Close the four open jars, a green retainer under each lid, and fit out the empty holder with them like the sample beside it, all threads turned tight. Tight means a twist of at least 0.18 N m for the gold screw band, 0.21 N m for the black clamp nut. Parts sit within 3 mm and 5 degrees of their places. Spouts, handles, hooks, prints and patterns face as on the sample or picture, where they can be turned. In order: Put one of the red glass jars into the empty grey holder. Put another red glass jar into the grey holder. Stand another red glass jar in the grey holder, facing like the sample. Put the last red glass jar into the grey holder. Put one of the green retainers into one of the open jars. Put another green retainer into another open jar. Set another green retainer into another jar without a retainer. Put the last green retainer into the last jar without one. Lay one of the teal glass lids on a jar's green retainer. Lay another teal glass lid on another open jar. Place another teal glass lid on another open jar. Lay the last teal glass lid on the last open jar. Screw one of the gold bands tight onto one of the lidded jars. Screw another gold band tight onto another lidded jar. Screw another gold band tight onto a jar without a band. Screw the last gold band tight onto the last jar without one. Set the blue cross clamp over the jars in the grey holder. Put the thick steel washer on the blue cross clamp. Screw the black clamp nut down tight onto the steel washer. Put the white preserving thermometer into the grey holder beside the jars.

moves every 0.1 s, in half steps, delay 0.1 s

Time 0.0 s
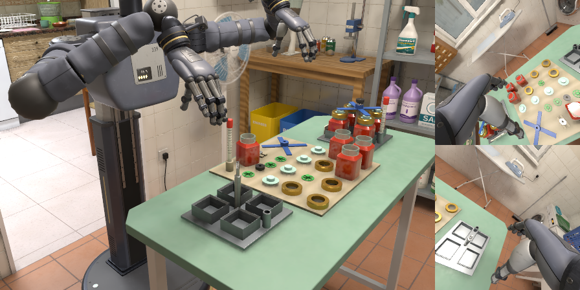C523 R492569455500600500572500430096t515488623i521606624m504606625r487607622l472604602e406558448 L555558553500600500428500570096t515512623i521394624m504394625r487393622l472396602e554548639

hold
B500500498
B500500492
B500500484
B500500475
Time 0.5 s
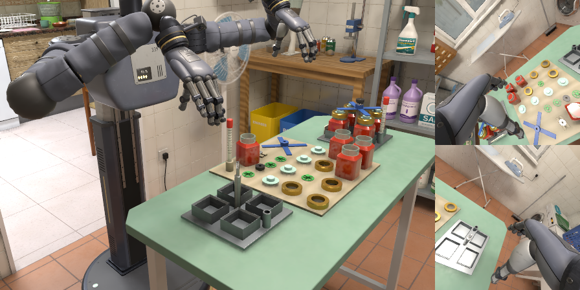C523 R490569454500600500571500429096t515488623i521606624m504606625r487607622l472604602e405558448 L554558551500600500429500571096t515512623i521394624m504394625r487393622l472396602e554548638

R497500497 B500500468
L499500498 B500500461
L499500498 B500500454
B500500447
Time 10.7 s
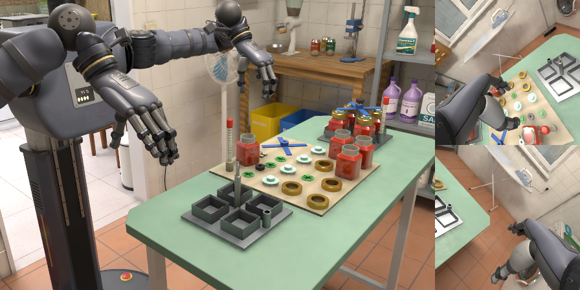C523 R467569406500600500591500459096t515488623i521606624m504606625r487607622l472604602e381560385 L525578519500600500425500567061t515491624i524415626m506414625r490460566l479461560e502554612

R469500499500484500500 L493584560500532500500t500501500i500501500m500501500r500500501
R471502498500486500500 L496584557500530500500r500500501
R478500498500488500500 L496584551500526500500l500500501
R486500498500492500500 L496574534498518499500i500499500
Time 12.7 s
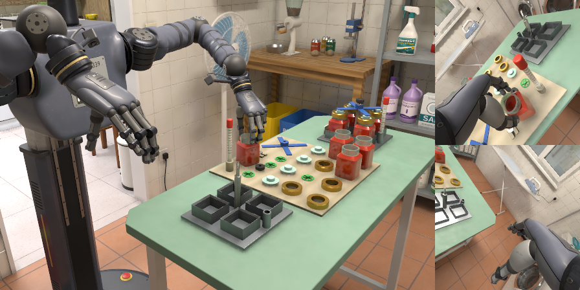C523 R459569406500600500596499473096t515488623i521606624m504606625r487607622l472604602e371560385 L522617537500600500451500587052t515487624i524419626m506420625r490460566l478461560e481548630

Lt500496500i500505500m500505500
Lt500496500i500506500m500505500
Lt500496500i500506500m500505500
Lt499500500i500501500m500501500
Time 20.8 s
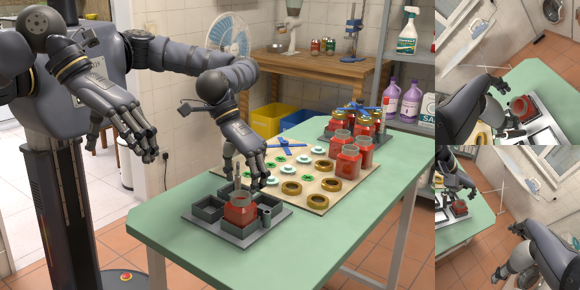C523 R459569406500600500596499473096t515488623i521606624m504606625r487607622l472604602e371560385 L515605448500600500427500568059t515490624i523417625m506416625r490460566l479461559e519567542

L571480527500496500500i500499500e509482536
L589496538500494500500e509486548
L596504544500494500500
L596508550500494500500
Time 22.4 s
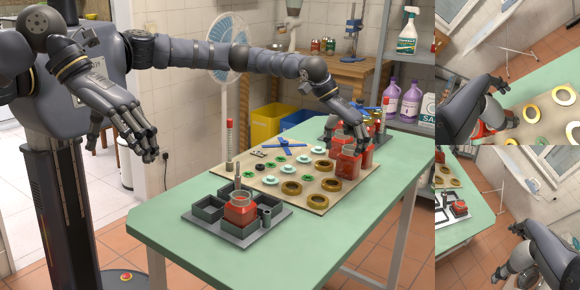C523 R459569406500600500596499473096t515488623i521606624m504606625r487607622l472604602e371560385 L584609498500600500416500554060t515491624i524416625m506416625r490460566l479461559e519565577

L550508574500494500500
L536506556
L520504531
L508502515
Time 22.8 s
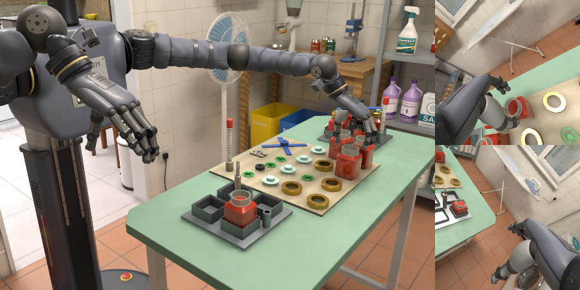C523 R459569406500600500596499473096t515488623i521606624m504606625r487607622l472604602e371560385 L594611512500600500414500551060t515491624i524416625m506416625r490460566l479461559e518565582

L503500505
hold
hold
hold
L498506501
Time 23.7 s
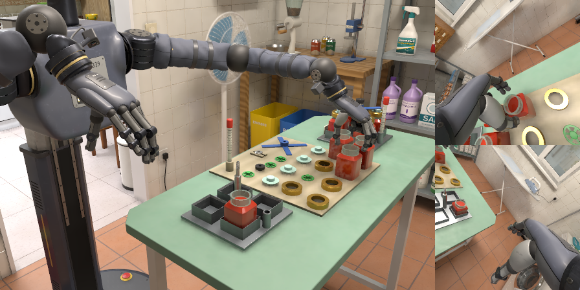C523 R459569406500600500596499473096t515488623i521606624m504606625r487607622l472604602e371560385 L594614513500600500414500551060t515491624i524416625m506416625r490460566l479461559e517566583

L500514500t500496500i500504500m500504500
Lt500495500i500505500m500505500
L500502500i500505500m500505500
L500502500t500496500i500505500m500505500
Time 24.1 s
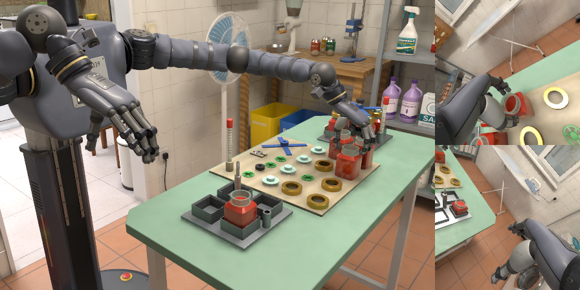C523 R459569406500600500596499473096t515488623i521606624m504606625r487607622l472604602e371560385 L594617513500600500414500551052t515487624i524420625m506419625r490460566l479461559e517567583

Lt500496500i500505500m500505500
Lt500496500i500505500m500505500
Lt500496500i500505500m500505500
Lt500500499i500501500m500501500
Lt501493499i500503499m500504499r500500499l500499499
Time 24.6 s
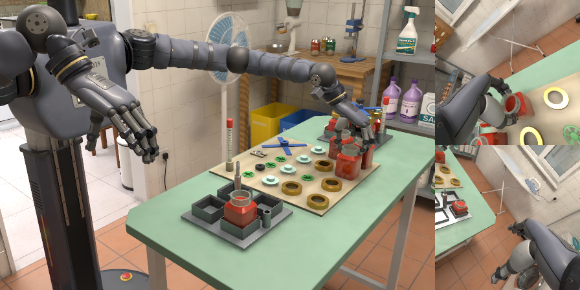C523 R459569406500600500596500473096t515488623i521606624m504606625r487607622l472604602e371560385 L594617513500600500414500551043t515484624i524425626m506425626r490460566l479461559e517567583

Lt501484497i499507498m500507497r500500497l500500498
Lt502478496i499510498m500510497l501500497
Lt501479496r500500497l501500497
Lt501479495i499511498m499511497r500500497
L498496499r500500497l500500498
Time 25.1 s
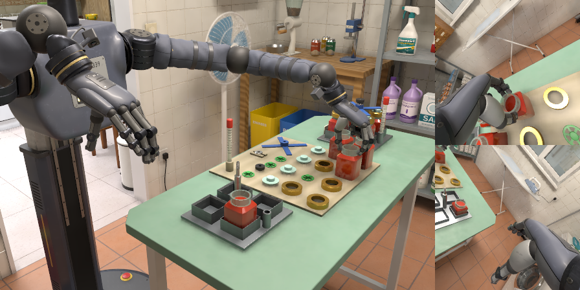C523 R459569406500600500596500473096t515488623i521606624m504606625r487607622l472604602e371560385 L594617513500600500414500551040t515481624i524426625m507425625r490460562l479461556e517567583

Lr500500497l500500498
Lr500500497l500499498
hold
Lr500499498l500499498
hold
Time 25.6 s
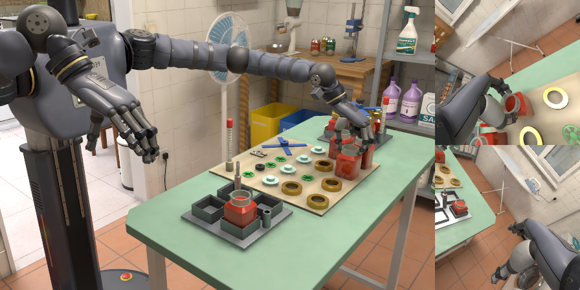C523 R459569406500600500596500473096t515488623i521606624m504606625r487607622l472604602e371560385 L594617513500600500414500551040t515481624i524426625m506426625r490459558l479460553e517567583

L500492500
L500488500t501479496r499499499l500499499
L498472499
L498454501
L491440502m500511497r500499499
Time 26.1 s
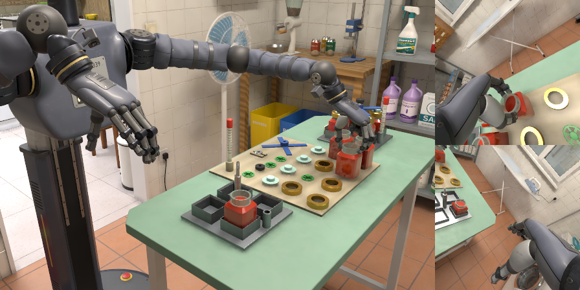C523 R459569406500600500596500473096t515488623i521606624m504606625r487607622l472604602e371560385 L594615513500600500414500551040t515481624i524427625m506426625r490458557l478459551e517566583

L476442504
L453456505
L424478510e480484555
L404490508
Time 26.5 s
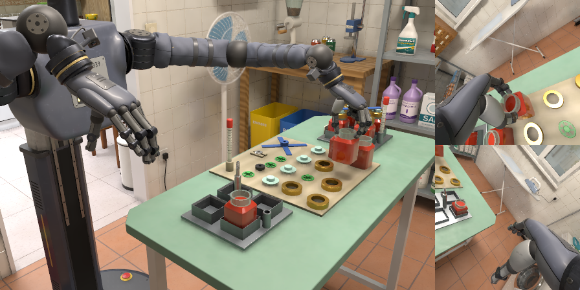C523 R459569406500600500596500473096t515488623i521606624m504606625r487607622l472604602e371560385 L589604514500600500414500551040t515481624i524427625m506426625r490458556l478459551e516563588

L395496505
L392498498
L394498493
L396498485
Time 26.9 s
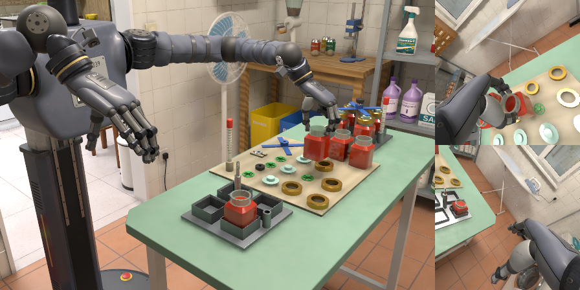C523 R459569406500600500596500473096t515488623i521606624m504606625r487607622l472604602e371560385 L567603515501600500414501551040t515481624i524427625m506426625r490458556l478459551e511561600

L400498480
L402500472
L405500467
L410498460e517504469
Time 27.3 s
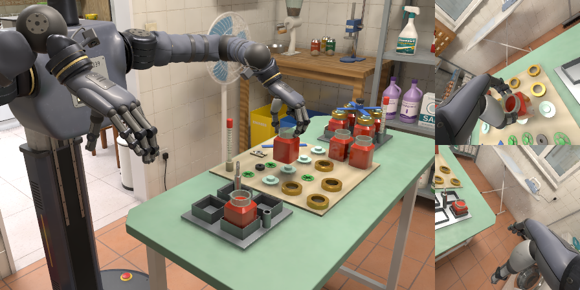C523 R459569406500600500596500473096t515488623i521606624m504606625r487607622l472604602e371560385 L545603511500600500414500551040t515481624i524427625m506426625r490458556l478459551e509561603

L414496453e524502459
L417498447e529508442
L419498442e533510428
L423498434
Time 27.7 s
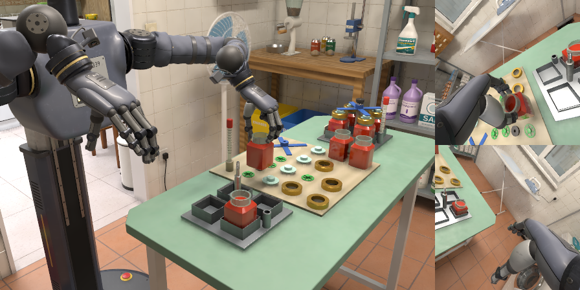C523 R459569406500600500596500473096t515488623i521606624m504606625r487607622l472604602e371560385 L526603501500600500414500551040t515481624i524427625m506426625r490458556l478459551e513562595

L427498429
L430498424
L432498418
L437498414
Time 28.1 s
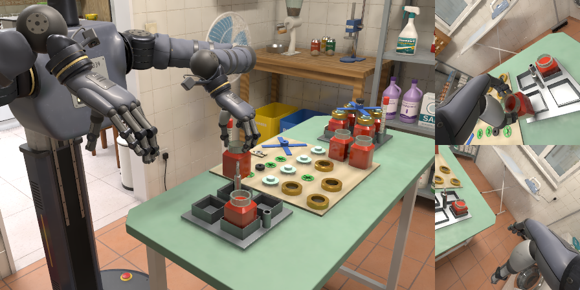C523 R459569406500600500596500473096t515488623i521606624m504606625r487607622l472604602e371560385 L510603486500600500414500551040t515481624i524427625m506426625r490458556l478459551e520565573

L444498411500502500500e499500379
L454502420
L466510438
L477516462
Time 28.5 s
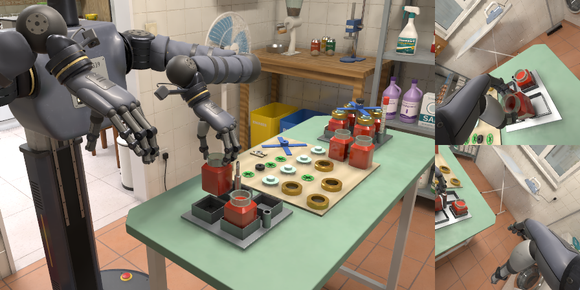C523 R459569406500600500596500473096t515488623i521606624m504606625r487607622l472604602e371560385 L498603467500600500415500552040t515481624i524427625m506426625r490458556l478459551e520567548

L490518485t500479495m500511497
L499512496
L500504500
hold
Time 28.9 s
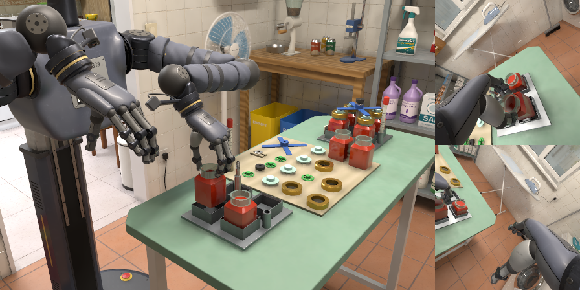C523 R459569406500600500596499473096t515488623i521606624m504606625r487607622l472604602e371560385 L495607462500600500415500552040t514481624i524427625m506426625r490458556l478459551e519569542

hold
hold
L499502502500498500500
L499508504
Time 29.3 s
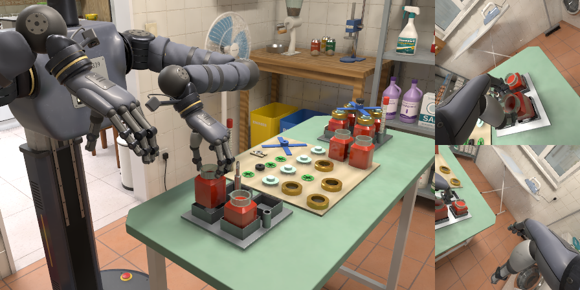C523 R459569406500600500596500473096t515488623i521606624m504606625r487607622l472604602e371560385 L495607462500600500415500552040t514481624i524427625m506426625r490458556l478459551e519569542

L498514501500498500500
L499518502
L499522502
L500522500
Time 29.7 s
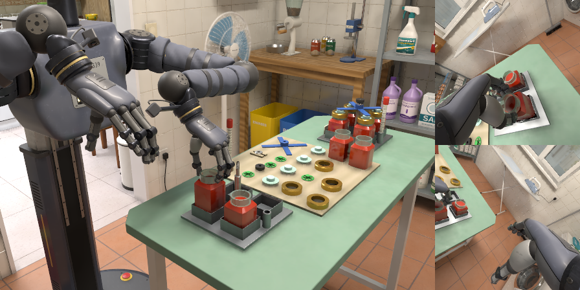C523 R459569406500600500596500473096t515488623i521606624m504606625r487607622l472604602e371560385 L495611462500600500414500551040t514481624i524427625m506426625r490458556l478459551e518571542

L500520500
L500516500
L500510500t502479495
L498506501
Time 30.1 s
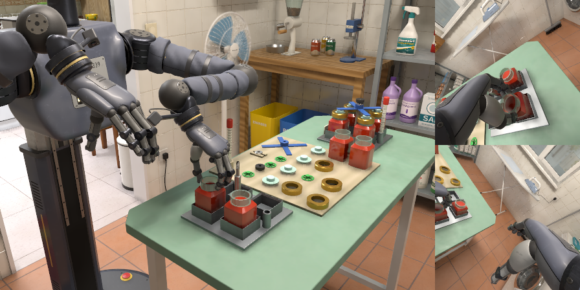C523 R459569406500600500596500473096t515488623i521606624m504606625r487607622l472604602e371560385 L495616462500600500414500551040t514481624i524427625m506426625r490458556l478459551e518574542

L498502501
L500500500t502484497i499508499m500509498
Lt500495499i500503499m500503499
L500498500t500501500i500499500m500499500
Lt500502500i500498500m500498500
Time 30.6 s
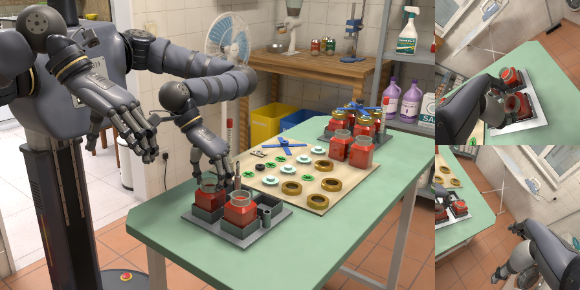C523 R459569406500600500596499473096t515488623i521606624m504606625r487607622l472604602e371560385 L495616462500600500414500551041t515482624i524426625m506425626r490458556l478459551e518575543

Lt500503500i500497500m500497500
Lt500504500i500496500m500496500
Lt500506500i500493500m500494500r500500503l500501502
Lr500501504l500502505
Lt500502500r500500505l500501504
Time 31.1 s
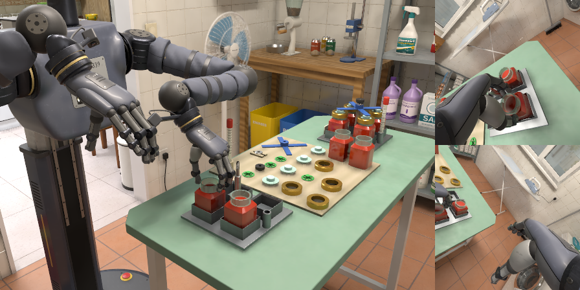C523 R459569406500600500596499473096t515488623i521606624m504606625r487607622l472604602e371560385 L495616462500600500414500551054t514488624i524420625m506419626r490458558l478459552e518575543

Lr500501504
L499496502r500500503l501500502
L499490502e502488499
L500474500r500500502l500500502
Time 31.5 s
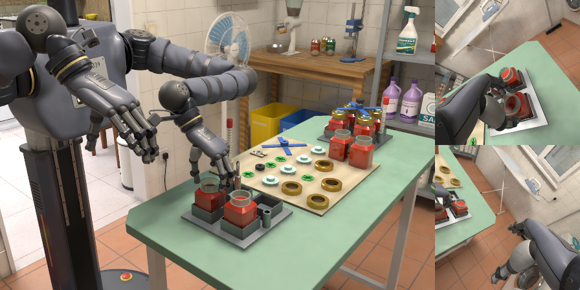C523 R459569406500600500596499473096t515488623i521606624m504606625r487607622l472604602e371560385 L495616462500600500414500551057t514489624i524418625m506418626r490459562l478460556e518575543

L500454500m500499500r500500502l500500502
L500436500t501502500i500498500m500498500
L499426502r500501501e507452491
L510434509r500501501l501500501e510438507
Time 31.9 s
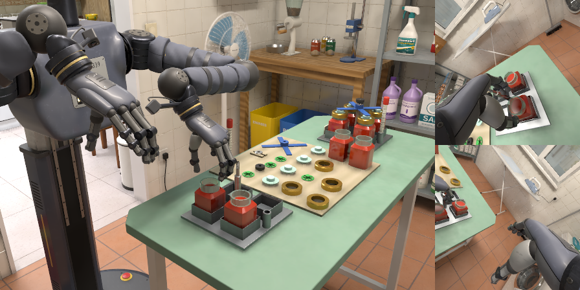C523 R459569406500600500596500473096t515488623i521606624m504606625r487607622l472604602e371560385 L495607462500600500414500551057t515489624i524417625m506417626r490458565l478460558e519569541

L526454520500496500500e511448526
L546476536500492500500l500501501
L566490554500492500500
L579498564500490500500
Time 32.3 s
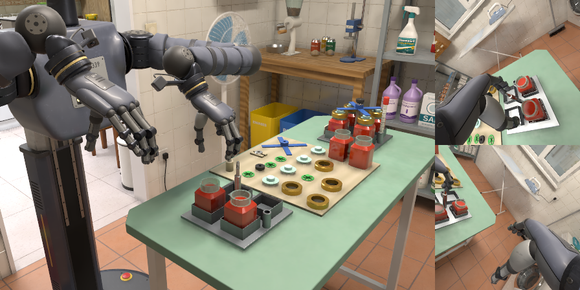C523 R459569406500600500596499473096t515488623i521606624m504606625r487607622l472604602e371560385 L500596466500600500412500548060t515491624i524416625m506416626r490459566l479461559e521560547

L585500568500488500500
L585498568500488500500e496494595
L585500568500490500500e490494593
L585500568500490500500e486496587
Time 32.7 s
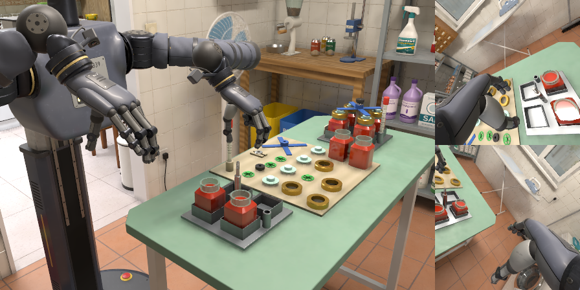C523 R459569406500600500596499473096t515488623i521606624m504606625r487607622l472604602e371560385 L518596481500600500409500541060t515491624i524416625m506416626r490459566l478461560e521560567

L585500568500488500500e483506576
L585500568501488498500e481504567
L585502568501488498500
L585498568500488500500
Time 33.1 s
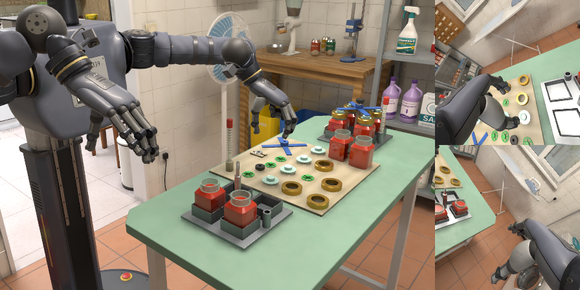C523 R459569406500600500596500473096t515488623i521606624m504606625r487607622l472604602e370560385 L537596496500600500406500533060t515491624i524416625m506416626r490459566l478461560e518560584

L585498568500488500500
L585500568500488500500
L585500568501488498500
L585500568501488498500
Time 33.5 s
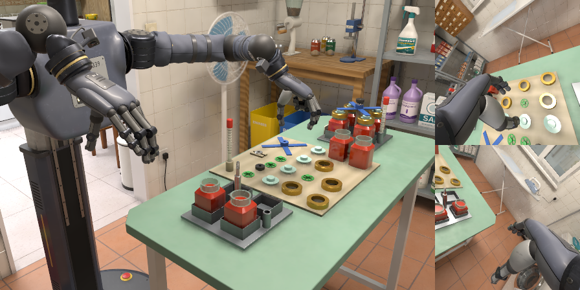C523 R459569406500600500596499473096t515488623i521606624m504606625r487607622l472604602e371560385 L558596512499600500403500524060t515491624i524416625m506416626r490459566l478461560e513559597

L583500567500488500500e490490520
L583502565500490500500
L585506568501490498500
L581522565501488498500
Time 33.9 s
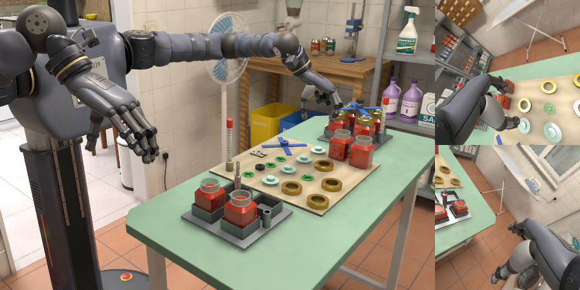C523 R459569406500600500596499473096t515488623i521606624m504606625r487607622l472604602e371560385 L574596525499600500401499517060t515491624i524416625m506416626r490459566l478461560e511558600

L576538561499488498500
L570552555501490498500
L563558549500492500500
L546548536500494500500
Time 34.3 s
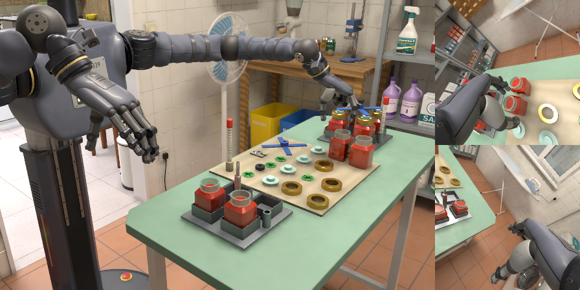C523 R459569406500600500596499473096t515488623i521606624m504606625r487607622l472604602e371560385 L591603539500600500400500509060t515491624i524416625m506416626r490459566l478461560e511560600

L526528520
L509512507
hold
L500500500
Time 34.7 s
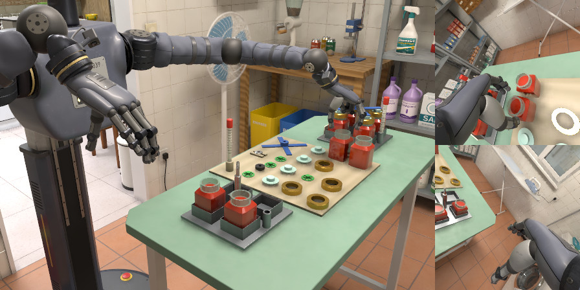C523 R459569406500600500596499473096t515488623i521606624m504606625r487607622l472604602e371560385 L598611544500600500400500506060t515491624i524416625m506416626r490459566l478461560e512562598

hold
hold
hold
hold
L499500498
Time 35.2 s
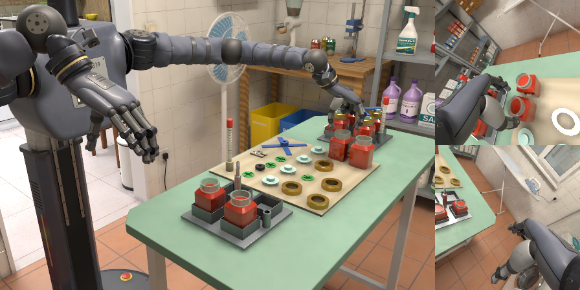C523 R459569406500600500596500473096t515488623i521606624m504606625r487607622l472604602e371560385 L598611544500600500400500506060t515491624i524416625m506416626r490459566l478461560e512562598

hold
hold
L498502499
L496508501
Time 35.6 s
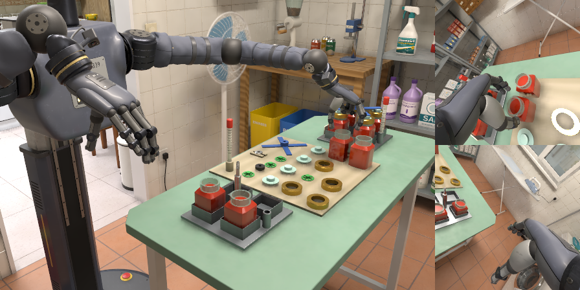C523 R459569406500600500596499473096t515488623i521606624m504606625r487607622l472604602e371560385 L598611544500600500400500506060t515491624i524416625m506416626r490459566l478461560e512563598

L495514503
L497518503
L499520502
L500518500
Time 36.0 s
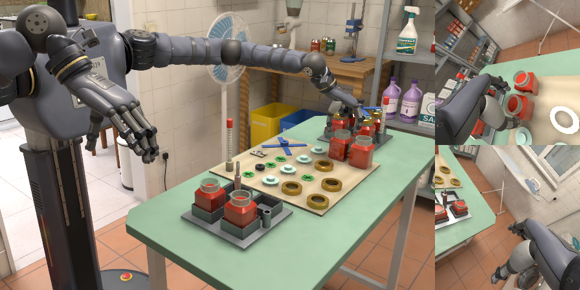C523 R459569406500600500596499473096t515488623i521606624m504606625r487607622l472604602e371560385 L597614544500600500400500506060t515491624i524416625m506416626r490459566l478461560e511563598

L500512500t500495500i500505500m500504500
L500508500m500505500
L500504500t500495500i500505500m500505500
Lt500496500i500505500m500505500
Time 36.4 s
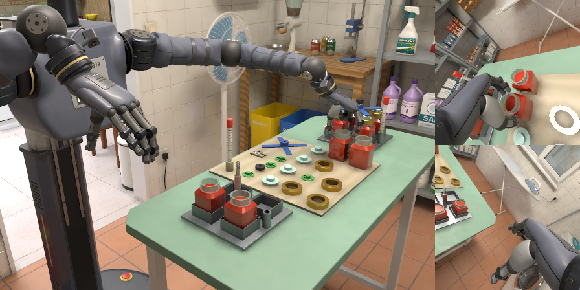C523 R459569406500600500596499473096t515488623i521606624m504606625r487607622l472604602e371560385 L597617544500600500400500506052t515487624i524420625m506420626r490459566l478461560e511564598

Lt500496500i500505500m500505500
Lt500496500i500505500m500506500
Lt500496500i500505500m500501500
Lt499496500i500499500
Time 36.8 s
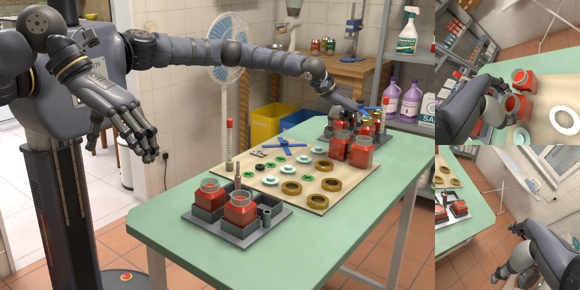C523 R459569406500600500596500473096t515488623i521606624m504606625r487607622l472604602e371560385 L597617544500600500400500506043t516483624i524425625m506424626r490459566l478461560e511564598

Lt500493499i499503499m500505498l501500499
Lt501486498i499507499m500510498r500500497l501500497
Lt502480495i499511498m499513496
Lr500500497l501500497
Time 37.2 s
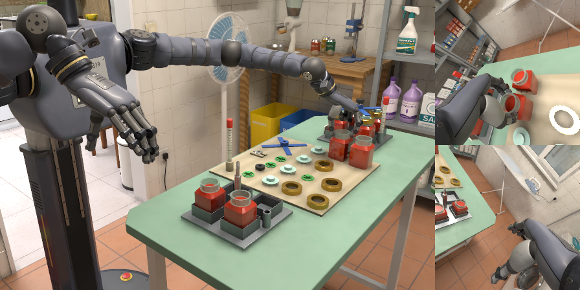C523 R459569406500600500596500473096t515488623i521606624m504606625r487607622l472604602e371560385 L597617544500600500400500506040t515481624i524426625m506425625r490460563l479461557e511564598

Lt501479495i499511498m500513496r500500497l501499497
L500496500
L500490500m500512497r500500497l500500498
L499474498t501478495r500500497l500500498e499488502
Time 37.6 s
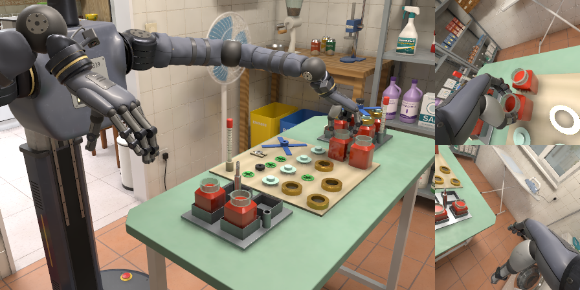C523 R459569406500600500596500473096t515488623i521606624m504606625r487607622l472604602e371560385 L597617544500600500400500506040t516481624i524427625m507426625r490460561l479460555e511564598

L495454496e501480502
L484446491500506500500
L464450481500514500500r500499498l500499499
L445464468500524500500
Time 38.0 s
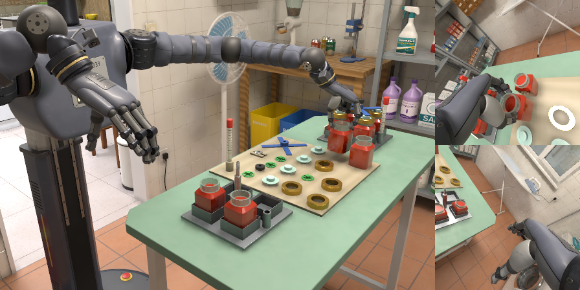C523 R459569406500600500596500473096t515488623i521606624m504606625r487607622l472604602e371560385 L595608543500600500400500509040t516481624i524427625m506426625r490460558l479460553e511561599

L426484454500534500500
L416494445500540500500r499499499l500499499
L413496440500542500500
L415498434500542500500
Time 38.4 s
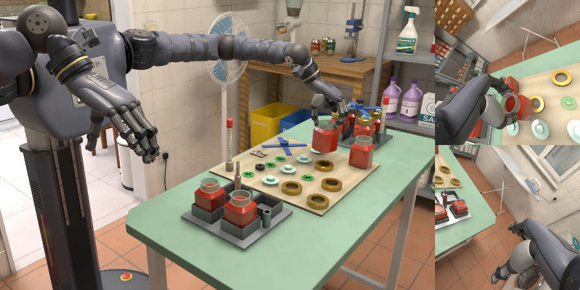C523 R459569406500600500596500473096t515488623i521606624m504606625r487607622l472604602e371560385 L579605532500600500406500534040t516481624i524427625m506426625r490458557l478459552e508560605

L420498431499542502500r500498499l500499499
L423498428499542502500e507496491
L425498427498542501500
L430496424498542499500
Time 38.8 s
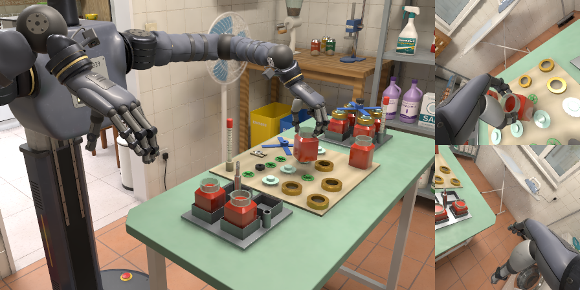C523 R459569406500600500596500473096t515488623i521606624m504606625r487607622l472604602e371560385 L559605515500600500424500565040t516481624i524427625m506426625r490457556l478458551e508560605

L433496421500542500500
L436498417499542502500
L439498416499542502500
L441498415500542500500
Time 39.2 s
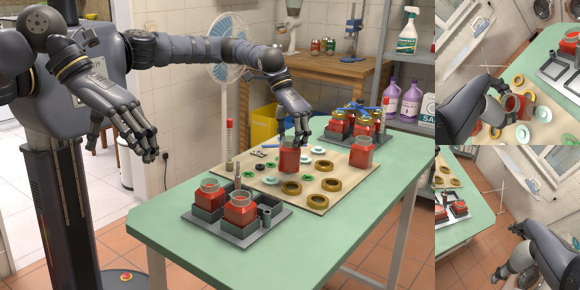C523 R459569406500600500596500473096t515488623i521606624m504606625r487607622l472604602e371560385 L547605500500600500445500584040t516481624i524427625m506426625r490457556l478458551e511562599

L444496411500540500500e529504435
L449496409500540500500
L452496405498542499500
L457498411498538499500
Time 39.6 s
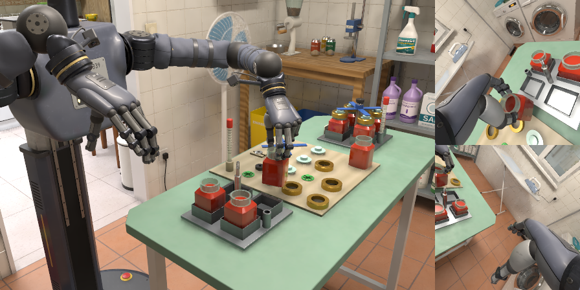C523 R459569406500600500596499473096t515488623i521606624m504606625r487607622l472604602e371561385 L535605480500600500474500597040t516481624i524427625m506426625r490457556l478458551e517563584

L464500421500532500500
L477504443500524500500
L486508469500514500500
L493508488498506501500
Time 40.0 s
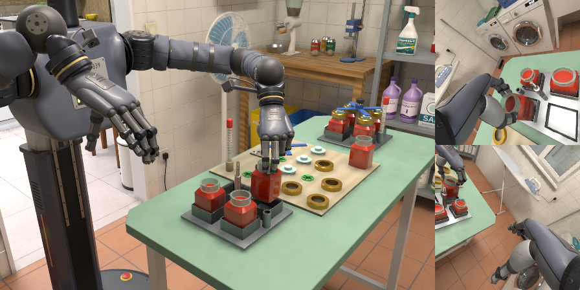C523 R459569406500600500596500473096t515488623i521606624m504606625r487607622l472604602e371561385 L529606465500600500496500600040t516481624i524427625m506426626r490457556l478458551e521566568

L499504498
L499498502500500500500
L500496500
hold
